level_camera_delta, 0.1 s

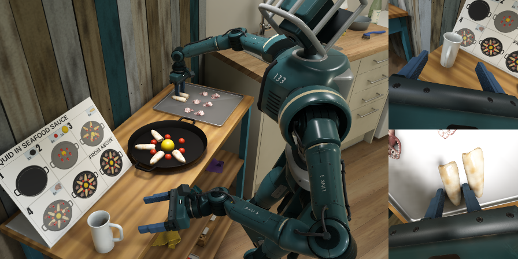R -78 853 1578, 0 100 0, -51 0 -86, 36. L -138 736 669, -97 25 2, 2 -1 100, 94. Base. Camera 871, 0 56 83, 100 1 0

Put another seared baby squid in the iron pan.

R500500500500500500488 B500500500
